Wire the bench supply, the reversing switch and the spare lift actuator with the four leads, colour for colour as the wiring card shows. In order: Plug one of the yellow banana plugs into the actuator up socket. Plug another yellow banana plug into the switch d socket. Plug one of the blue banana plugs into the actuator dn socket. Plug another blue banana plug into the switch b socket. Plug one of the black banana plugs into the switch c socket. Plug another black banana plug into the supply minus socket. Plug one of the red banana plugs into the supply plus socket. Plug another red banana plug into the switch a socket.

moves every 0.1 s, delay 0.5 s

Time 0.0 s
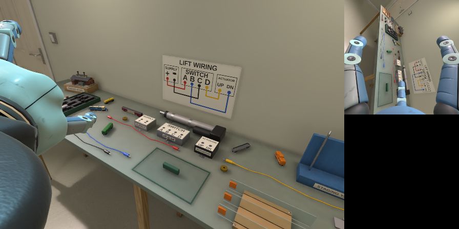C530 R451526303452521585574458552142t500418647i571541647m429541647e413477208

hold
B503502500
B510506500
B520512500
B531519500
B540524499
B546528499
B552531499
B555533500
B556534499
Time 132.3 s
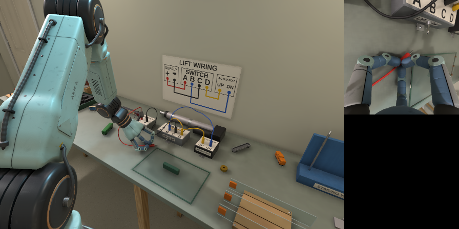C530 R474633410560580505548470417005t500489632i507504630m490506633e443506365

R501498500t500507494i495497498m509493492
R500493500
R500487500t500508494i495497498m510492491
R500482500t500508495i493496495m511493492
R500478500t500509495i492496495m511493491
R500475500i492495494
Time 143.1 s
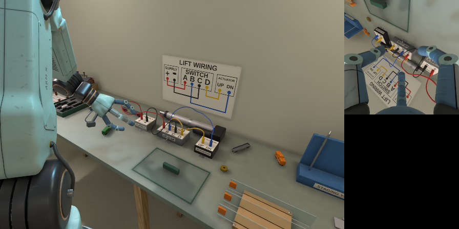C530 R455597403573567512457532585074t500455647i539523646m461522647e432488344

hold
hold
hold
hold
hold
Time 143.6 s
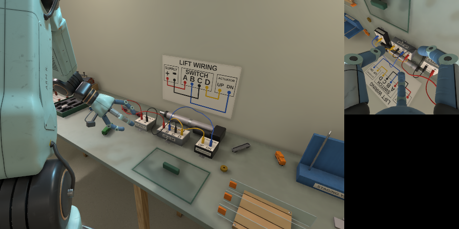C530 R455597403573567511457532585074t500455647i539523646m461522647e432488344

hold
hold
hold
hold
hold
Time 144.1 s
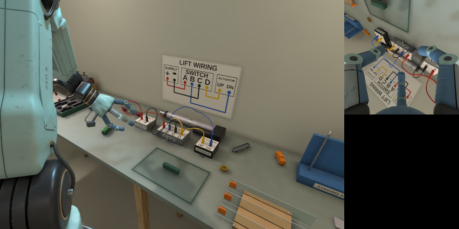C530 R455597403573567511457532585074t500455647i539523646m461522647e432488344

hold
hold
hold
hold
hold
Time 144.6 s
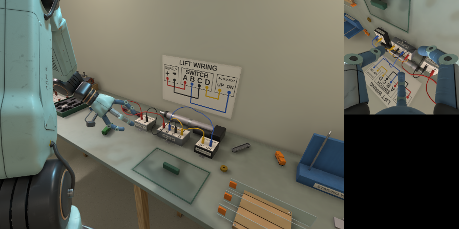C530 R455597403573567511457532585074t500455647i539523646m461522647e432488344

done
